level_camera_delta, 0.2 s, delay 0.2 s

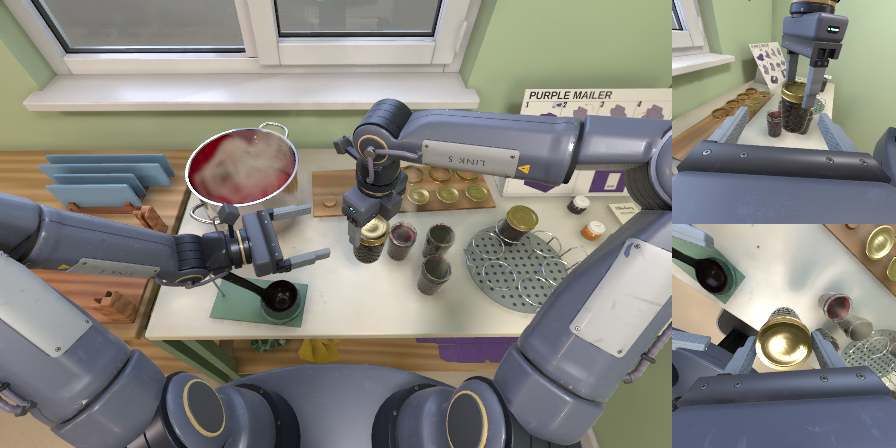R 65 507 352, 0 100 0, 73 0 68, 73. L -42 502 341, 92 15 36, 36 0 -93, 96. Base. Head 0 54. Camera 756, 0 82 58, 100 0 0

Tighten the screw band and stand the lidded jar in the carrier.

R480450503500426500490 L546500501500500500500 E501500
